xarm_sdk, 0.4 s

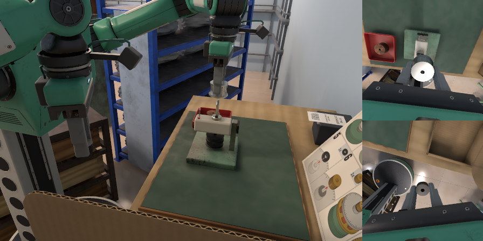R 441 -321 238, 0 1 -100, 47 -88 0, 28. L 606 40 231, -1 0 -100, 0 -100 0, 47. Camera 699 -624 476, -25 85 -47, 96 29 1
right.set_servo_cartesian([440.7, -320.6, 238.2, -179.8, -0.2, 28.2])
right.set_gripper_position(217)
left.set_servo_cartesian([605.6, 40.5, 231.3, 179.9, 0.4, 0.1])
left.set_gripper_position(360)

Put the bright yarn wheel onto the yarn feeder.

right.set_servo_cartesian([440.8, -321.2, 238.0, -179.8, -0.2, 28.2])
right.set_gripper_position(0)
left.set_servo_cartesian([605.7, 48.3, 223.4, 180.1, 0.5, 0.1])
left.set_gripper_position(284)
